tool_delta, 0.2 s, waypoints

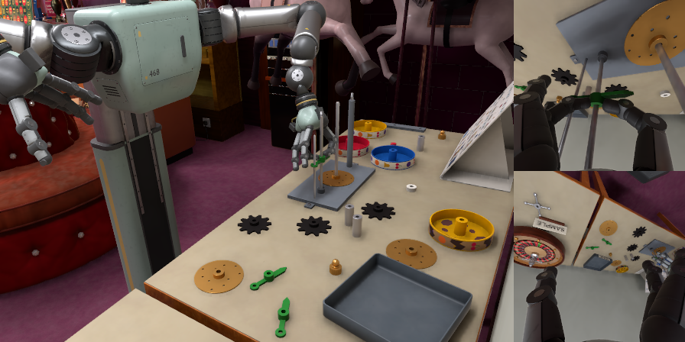R -331 221 646, 50 87 2, 9 -7 99, 126, tips 0 -76 145, 23 103 129, 0 74 147, -23 103 129. L 152 469 1038, 22 86 -47, 86 6 51, 14, tips 0 13 128, 23 -77 145, 0 -19 131, -23 -77 145. Base. Camera 1385, -3 43 90, 100 6 0

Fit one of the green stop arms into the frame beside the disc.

R500500500t500500500i500500500r500500500 L524505541500500500486t500484489i500500500m500529480r500499500 B500500500
